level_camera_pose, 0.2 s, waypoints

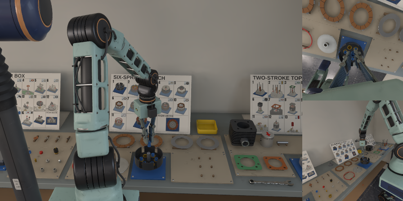R -22 692 974, 0 100 1, 89 -1 45, 12. Base. Camera 824, -1 47 88, 100 2 0
R495673494500600501589499545012 B500500500

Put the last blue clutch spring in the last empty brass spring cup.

R491673494500600501589500545007
